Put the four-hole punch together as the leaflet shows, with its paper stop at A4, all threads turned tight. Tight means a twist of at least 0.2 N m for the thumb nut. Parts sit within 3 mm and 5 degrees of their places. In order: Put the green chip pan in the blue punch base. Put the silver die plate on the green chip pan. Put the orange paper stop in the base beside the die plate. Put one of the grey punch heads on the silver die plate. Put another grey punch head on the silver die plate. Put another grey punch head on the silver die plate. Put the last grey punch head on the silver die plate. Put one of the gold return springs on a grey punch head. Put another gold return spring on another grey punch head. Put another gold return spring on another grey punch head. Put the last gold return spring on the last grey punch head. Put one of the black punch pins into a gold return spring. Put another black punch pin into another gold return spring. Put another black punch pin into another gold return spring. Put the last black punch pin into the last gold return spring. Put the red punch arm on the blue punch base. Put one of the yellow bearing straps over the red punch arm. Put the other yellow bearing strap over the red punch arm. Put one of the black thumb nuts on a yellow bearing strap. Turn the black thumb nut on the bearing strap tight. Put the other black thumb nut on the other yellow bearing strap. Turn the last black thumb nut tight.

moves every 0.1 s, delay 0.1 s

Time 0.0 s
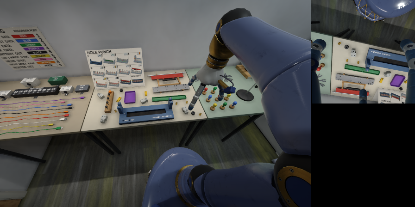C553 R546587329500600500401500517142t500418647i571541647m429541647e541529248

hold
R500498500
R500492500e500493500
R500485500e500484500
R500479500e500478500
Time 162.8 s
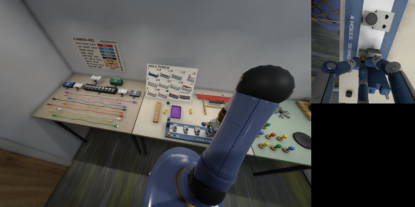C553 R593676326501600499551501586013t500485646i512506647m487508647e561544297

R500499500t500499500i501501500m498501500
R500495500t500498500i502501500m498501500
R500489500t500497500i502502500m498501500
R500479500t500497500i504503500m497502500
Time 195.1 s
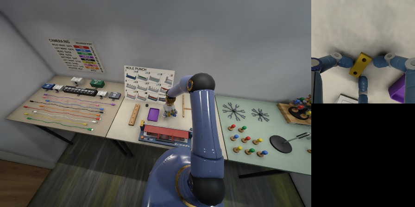C553 R524697375499600500401499516040t500472632i524514633m476514633e541571326

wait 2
Rt500505500i495497499m505497499
hold
Rt500504500i495497500m505498500
Rt500503500i496497500m504498500
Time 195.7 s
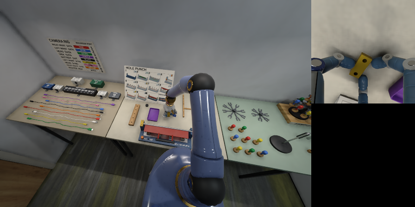C553 R524697375499600501401499516030t500476633i520511633m481511633e541571326

Rt500503500i496498500m504498500
Rt500498500i496497500m504497500
R500501500i496497500m499500500
R500502500i495497500
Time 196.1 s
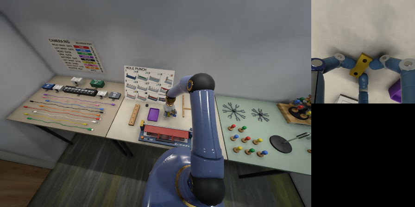C553 R524697375499600501401499516026t500475633i515509633m483510633e541571326

Rt500502499i499499499m501499499
R501502500t500505498i498498498m505497497
Rt500508497i495497496m509495495
Rt500508497i493495495m509494495
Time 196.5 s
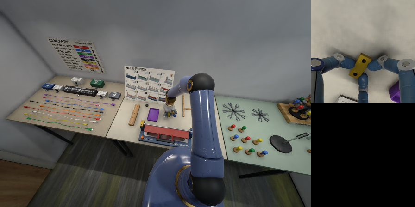C553 R524698375499600501401499516022t500477632i514509632m486509631e541571327

R500500500m506495496
Ri495494496m504494497
Ri497493497m502494498
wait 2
R500494500
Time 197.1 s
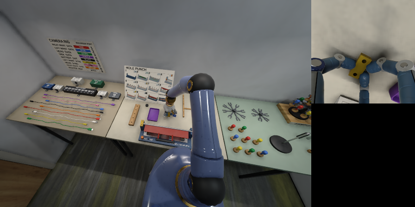C553 R524697375499600500401499516018t500477632i510509631m489509631e541571326

R500486500
R501473498
R503460495t500508496i499492497m501493498
R509452486
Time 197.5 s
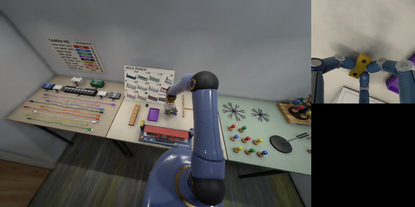C553 R525687374499600501401499516018t500477632i510509631m489509631e543563321

R517450476499501500500
R524457465
R529468456
R532481452
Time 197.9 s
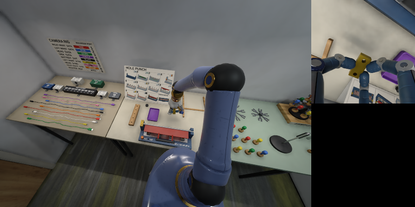C553 R534669360499600501401499517018t500477632i511509631m489509631e548547305

R533491451498500500500i500492498m500493498
R533498452
R533500452
R531500455
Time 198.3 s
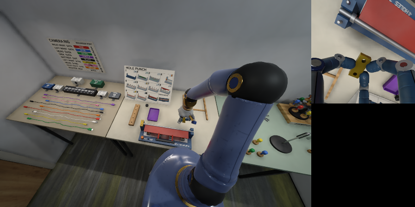C553 R548667340499600501401499517018t500477632i511508631m489508631e553539291

R527500461m499492498
R519502472
R511503483
R505502492t500508496i495495495m505495495
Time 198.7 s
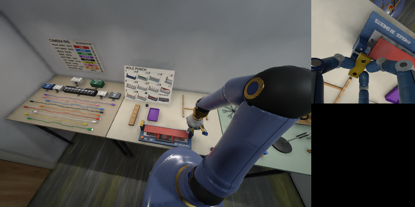C553 R557668327500600500401500517018t500477633i511508631m489508631e555536284

hold
R501500500499501500500
R500500500
R500500500
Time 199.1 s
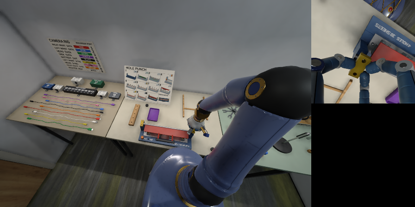C553 R557668327499600499402500518016t500477632i509509630m491509630e555536284

R501501500
R501502501501499501500
R501504502
R501505501501500501500
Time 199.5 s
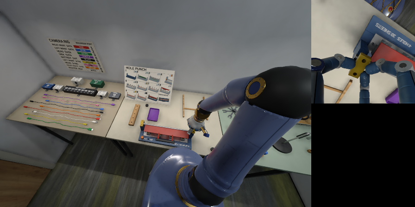C553 R558669327498600500401498517016t500477632i508509630m491509630e556536285

R500505501501500501500
R500504500i498495497m503495497
R500504500
R500505500
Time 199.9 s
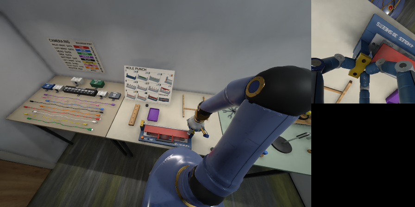C553 R558671327498600501401498517016t500477632i508509630m491509630e557537286

R501505499
R501504499
R501504500
R500504500
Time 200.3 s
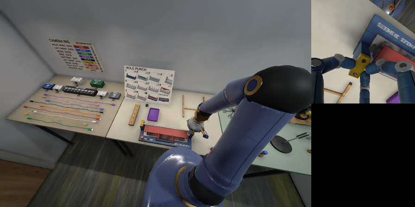C553 R558673327498600501401498517015t500477632i508509629m492509629e558538288

R500503500
R500502500
hold
hold
